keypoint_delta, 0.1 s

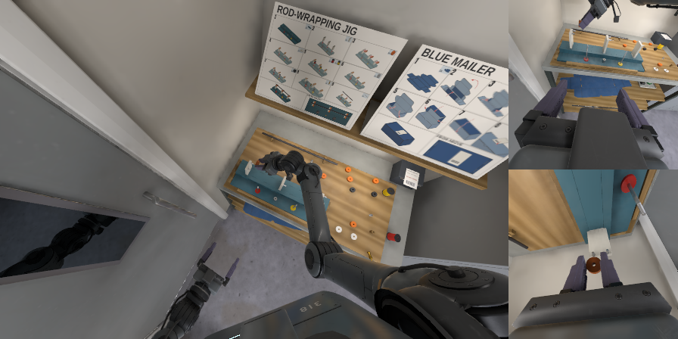R 28 796 336, -57 77 28, -45 0 -90, 28. L -111 756 -49, 47 42 78, 86 0 -51, 94. Base. Camera 957, 0 93 36, 100 0 0

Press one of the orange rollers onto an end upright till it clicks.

R500500500496500491506500510 L500500500 B500500500
